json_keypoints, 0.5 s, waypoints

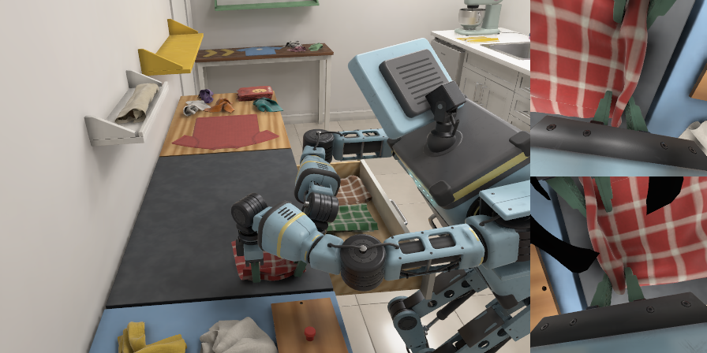R 523 46 816, 29 -4 -96, -2 -100 4, 23. L 640 53 816, -3 -1 -100, 1 100 -1, 24. Base. Camera 658 977 1600, -5 -88 -46, -100 8 -4
{"right": {"points": [487.9, 50.9, 930.8, 523.5, 67.4, 815.3, 522.7, 24.3, 817.0]}, "left": {"points": [643.3, 54.2, 935.7, 639.8, 75.5, 815.6, 639.5, 31.4, 815.9]}, "base": [0.0, 0.0, 0.000]}

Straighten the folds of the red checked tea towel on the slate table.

{"right": {"points": [489.6, 48.7, 926.2, 524.0, 60.3, 810.7, 523.5, 28.0, 811.8]}, "left": {"points": [643.4, 51.8, 930.2, 639.6, 68.2, 810.3, 639.3, 36.1, 810.2]}, "base": [-0.2, -0.2, 0.000]}
